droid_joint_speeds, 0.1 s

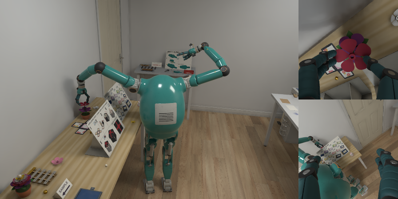R joints 94 132 -38 120 -13 66 -92, 273 -234 553, 43 76 -50, 66 -64 -40, 126, tips 0 -75 146, 12 74 147, -12 74 147. L joints 45 132 -84 90 -48 58 -95, 157 706 166, -6 3 -100, 57 -82 -6, 62, tips 0 44 146, 12 -35 147, -12 -36 146. Torso joints 469. Base. Camera -1773 354 1068, 90 -12 -42, -13 -99 1

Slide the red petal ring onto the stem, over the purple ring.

[0.00, 0.00, 0.00, 0.00, 0.00, 0.00, 0.00, 0.00, 0.000, 0.000, 0.000, 0.000, 0.000, 0.000, 0.000, 0.000, 0.000, -0.02, -0.04, 0.01, 0.03, -0.02, -0.05, 0.05, 0.63, 0.000, 0.000, 0.000, 0.000, 0.000, 0.000, 0.000, 0.000, 0.000, 0.000, 0.000, 0.000, 0.00]
